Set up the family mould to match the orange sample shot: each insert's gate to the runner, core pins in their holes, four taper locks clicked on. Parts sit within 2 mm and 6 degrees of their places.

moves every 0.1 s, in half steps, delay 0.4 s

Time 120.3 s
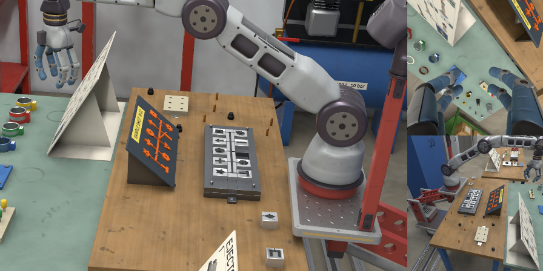C526 R422669664501600501575500433050t519467647i518533647m482533646r482468646e515613651

B499481517
B500490509
hold
hold
hold
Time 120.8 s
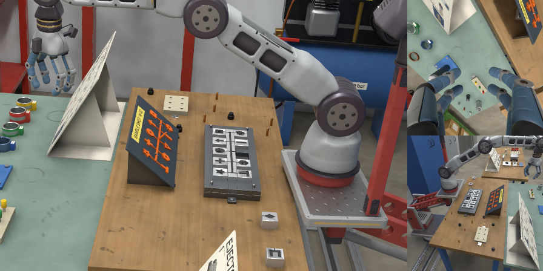C526 R421669652500600501583500444050t519467647i518533647m482533646r482468646e515612652

hold
hold
R500500500500504500500t500496500i500503500m500504500r500496500
R502500502498510500500t500493500i500507500m500508500r500492500
R507500507496526503500t500490500i500510500m500510500r500489500
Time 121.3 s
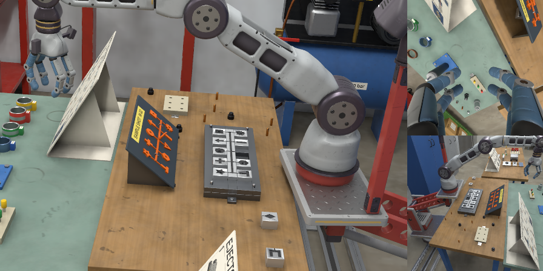C526 R421669651501600501584500445050t519467647i518533647m482533646r482468646e515613652

R512498512497546505500t500489500i500511500m500511500r500488500
R517496515495566505500t500489500i500512500m500512500r500489500
R522498521495580507500t500489500i500512500m500512500r500489500
R526498524495586509500t500489500i500512500m500512500r500489500
R530498521496590511500t500489500i500511500m500511500r500488500
R532498523498592511500t500491500i500509500m500509500r500490500
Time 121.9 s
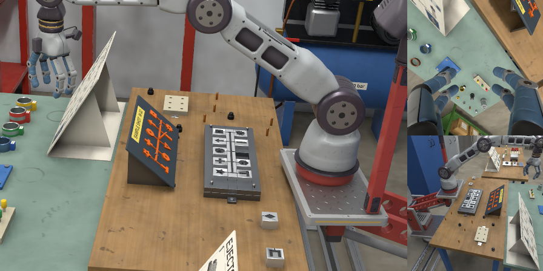C526 R422669652499600499571500430070t519456647i518543647m482542646r482457646e518608653

R534496522500590512500
R536498522504590511500m500503500
R538498520504592510500
R538502518506592509500
R540508517507592507500
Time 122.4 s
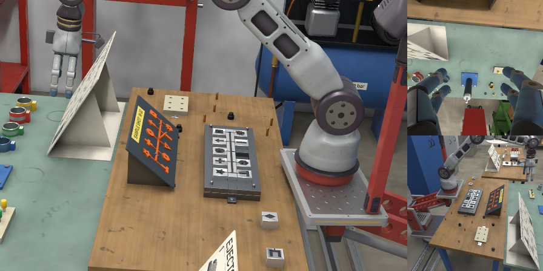C526 R429668658489599500500500400105t519439647i518560647m482560647r482440647e530593655

R543516513509592507500
R543524513511592504500
R542526511511590504500
R541532511511590502500
R540532507512592500500
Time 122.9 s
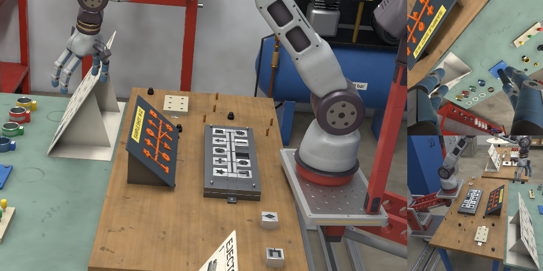C526 R439669664486598516425500433109t519437647i518562647m482563647r482437647e540584653

R540534507511592496500
R539532505510592496500
R538532506509592494500
R535532504509592492500
R533532502508590490500
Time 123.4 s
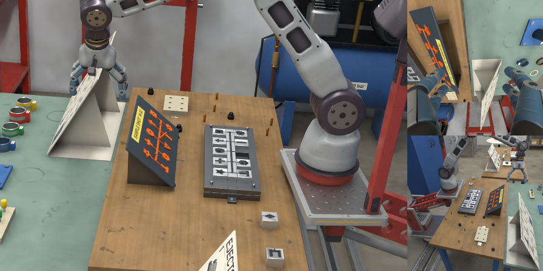C526 R451676667503595531401500511109t519437647i518562647m482563647r482437647e538586651

R533532502506588489500
R531534503504586489500
R525528504503572491500
R519524503501556494500
R510516500499536496500
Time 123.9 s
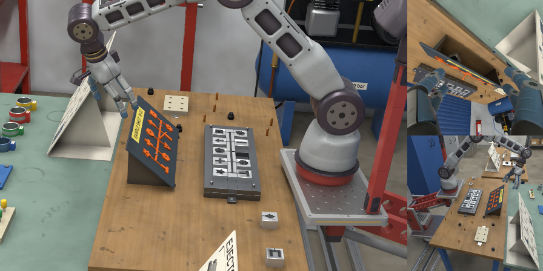C526 R462684668534591524443500582109t519437647i518562647m482563647r482437647e530594653

R506508501500518498500
hold
hold
hold
hold
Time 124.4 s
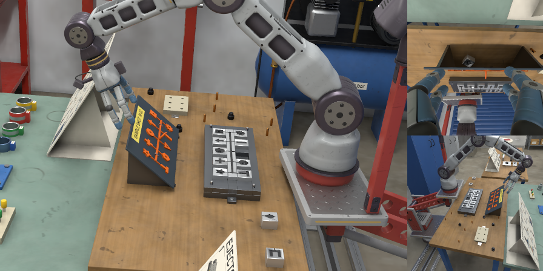C526 R468691668548588501499500600109t519437647i518562647m482563647r482437647e525599660

hold
Rt500512502i500500501m500489502r500497500
Rt500517503
Rt500517502i500500501m500489501r500497500
Rt500519500i500502501m500489501r500497500
Rt500522497i500502500m500489500r500497500
Rt500521496i500503500m500489500r500497500
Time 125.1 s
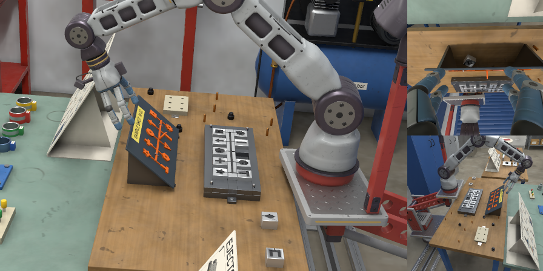C526 R469692668548588500501500600107t519440647i518563647m482561647r482436647e525599660

Rt500521494i500504500m500489500r500497500
Rt500520492m500489499r500497499
Rt500519491i500504499m500489499r500496499
Rt500518489i500505498m500489498
Rt500516488i500505499m500489498r500497500
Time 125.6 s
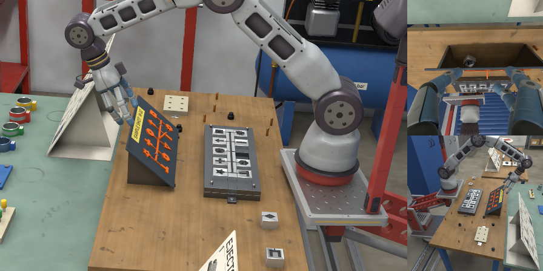C526 R469692668548588500501500600076t519473647i518565648m482543648r482431646e525599660

Rt500514489m500490498r500497500
Rt500512491m500490497r500497499
R496500501500498502500t500510494m500490497r500496499
R488500502501494506500t500509495m500490497r500496499
R472500505505488515500t500509493m500490496r500497499
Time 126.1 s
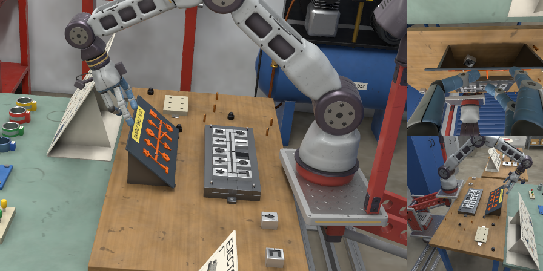C526 R469692668548588500501500600053t519504632i518573647m482526647r482426645e525599660

R459502509508482523500t500509491m500491496
R453502510509478527500t500509489m500491496
R453502510507478527500t500506489m500491495
R467500508503482520500t500503492m500491495
R483502505502490512500m500491495
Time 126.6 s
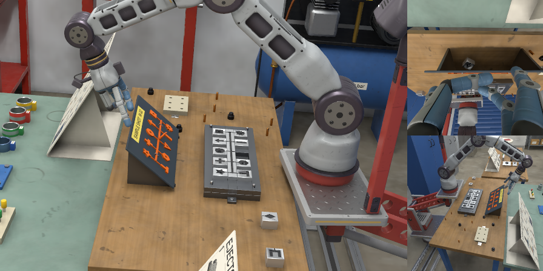C526 R466692669543590503496498600037t519521620i518574647m482511642r482420644e526598659

R492502503t500500497m500492494
Rt500499498m500492494
Rt500499498m500492494
Rt500499498m500493494
R500502500t500498499m500493494
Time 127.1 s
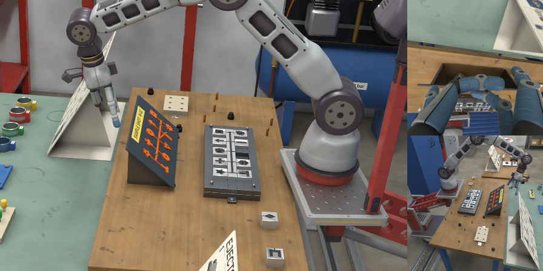C526 R455693671524596513481491598028t518530605i518574647m482498635r482420644e528596658

R502508500504500497500t500498499m500493493
R504520499505500493500t500499499m500493493
R506538497509500484500t500499499m500494493
R510554498512500478500t500499499m500496495
R515556495516500473500t500499499m500498496
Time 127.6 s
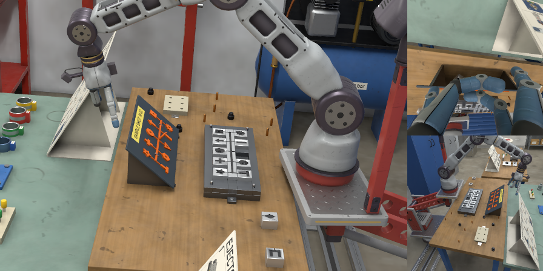C526 R455693671523596513481491598030t518528602i518574647m482486626r482420644e528596658

R520550497518500473500t500499498m500499496
R522546496516500473500
R524542498516500473500t500500498m500499497
R526538497516500475500t500500498m500500497
R526536497516500475500t500500497m500500497
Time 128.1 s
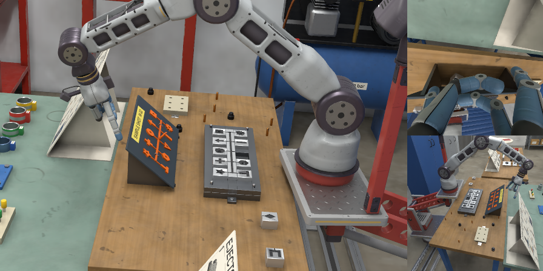C526 R458703671538590522479485597032t518526601i518574647m482478617r482420644e520605655

R522526498511500482500m500500497
R514516498506500489500t500499498m500500497
Rm500500497
R502504500502500498500m500500497
Rm500500497
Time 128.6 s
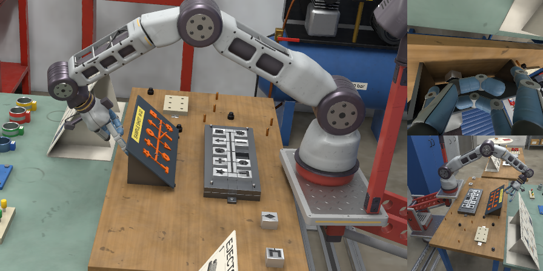C526 R465713671557574534475476594032t518526597i518574647m482478612r482420644e511619651

Rt500501500m500500497
Rm500500497
Rm500500497
Rm500500497
Rm500500497
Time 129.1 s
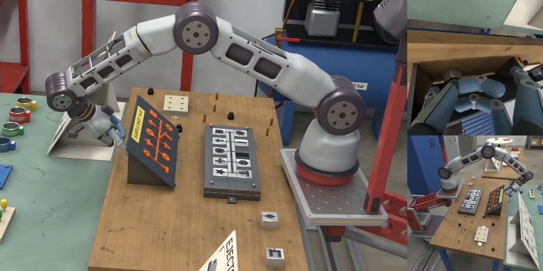C526 R467715671561570537473475593033t518525595i518574647m482477607r482420644e510622650

Rm500500497
R504502499501500496500m500500497
R510508498505500491500m500501497
R522520496509500484500m500501497
R536528496512500478500
R542530495514500475500m500500499
R540526495512500478500
R534524496511500480500
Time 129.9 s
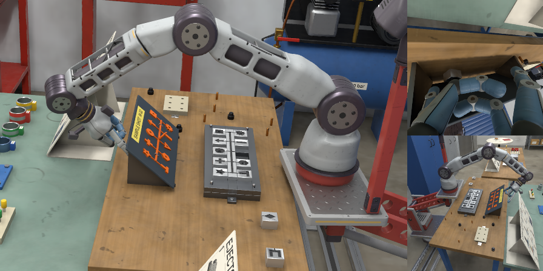C526 R468716671563568538473474593032t518526595i518574647m482478600r482420644e509624650

R530520499509500482500
R528516499508500486500
R524514498507500491500
R514510500505500493500
R508504501
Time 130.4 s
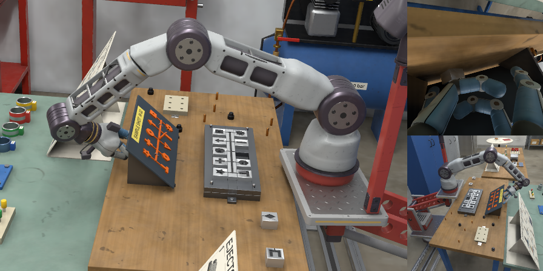C526 R478722670575549544467470589032t518526595i518574647m482478598r482420644e505633647

R504502499
hold
hold
hold
R500500502500500498500
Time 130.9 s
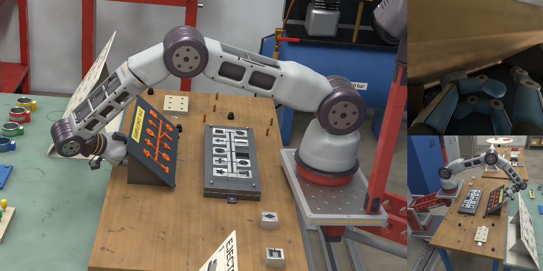C526 R483725670579540547464468588032t518526595i518574647m482478598r482420644e504636645

R503500504
R503502506500498498500
R505500507502496498500
R506500509502494498500
R506500511502494498500
R504500511502494498500
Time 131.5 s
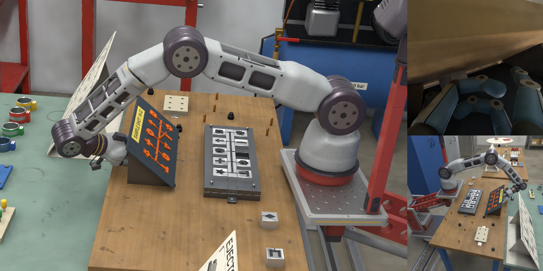C526 R484725670579540547464469588032t518526595i518574647m482478598r482420644e504636646

R504500511502494498500
R502500512502494498500r500502501
R500500512502494498500r500503502
R498500513502494498500r500505502
R498500513504492497500
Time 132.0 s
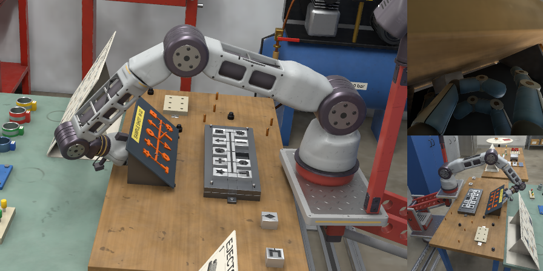C526 R485725673577537551459469585032t518526595i518574647m482478598r482418643e505636645

R498500513504492499500r500503501
R496500511504492499500r500500499
R492498514504490499500r500498499
R492500514504490499500r500496499
R490498514504492499500r500500501
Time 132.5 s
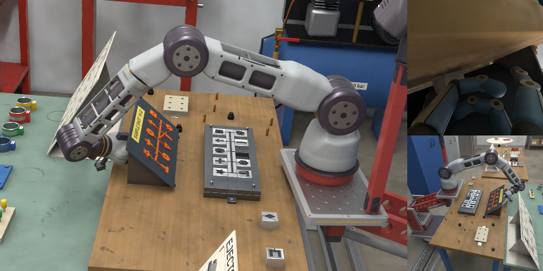C526 R485725676575535557453468582032t518526595i518574647m482478598r482422645e505636646

R488498514504492499500
R486498515504490501500r500506503
R485498517504490501500r500507503
R481498518504490501500
R479498520504490501500t500499500
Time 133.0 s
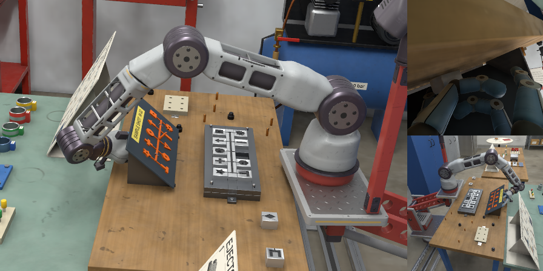C526 R482724680571532563447466577032t518526595i518574647m482478598r482417643e504636645

R477498520504492501500r500501500
R475500521502494500500r500498499
R476500523500496500500r500494497
R474500525r500493496
R472502527498500500500t500501500r500494497
